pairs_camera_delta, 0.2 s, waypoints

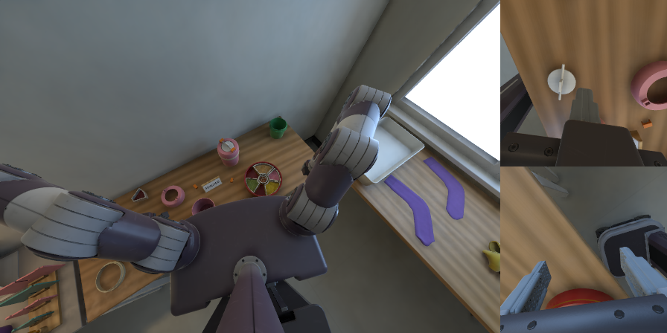R 298 60 880, 0 44 90, 10 89 -44, 94. L -400 273 732, 1 43 90, -21 -88 42, 0. Base. Camera 916, 0 -44 -90

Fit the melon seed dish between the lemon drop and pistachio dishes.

R: position x=+0 y=+0 z=+0 | L: position x=-55 y=+36 z=-18 rotation rx=-1.0 ry=-1.3 rz=-1.6 | base forward=+0 left=+0 turn_left=+0.0
